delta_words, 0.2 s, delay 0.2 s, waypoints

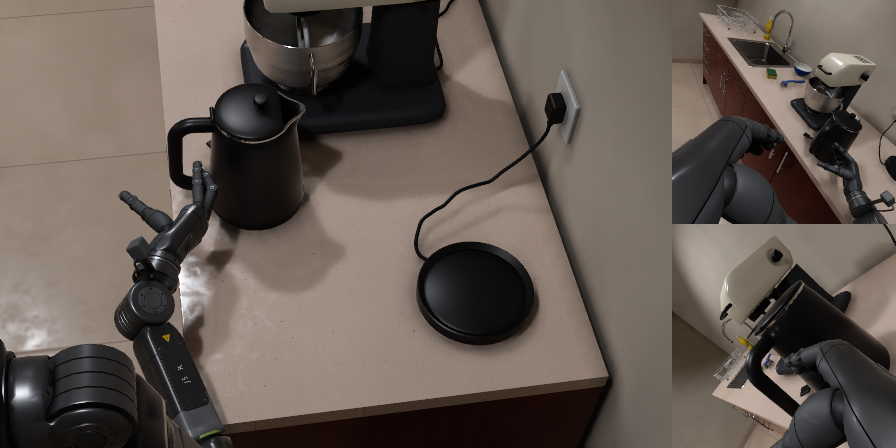R -222 1305 1079, -44 4 90, 89 -4 44, 96, tips 15 -12 123, 21 106 124, 4 106 125, -13 107 122, -28 104 102. L -539 1061 925, 79 60 -8, -9 -2 -100, 96, tips 15 12 123, 21 -106 124, 4 -106 125, -13 -107 122, -28 -104 102. Camera 1445, 2 79 61, 100 -3 0

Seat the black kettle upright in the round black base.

R left 2 down 3 away 4 tipaway 1 ccw 1t500500500i500500500 L right 0
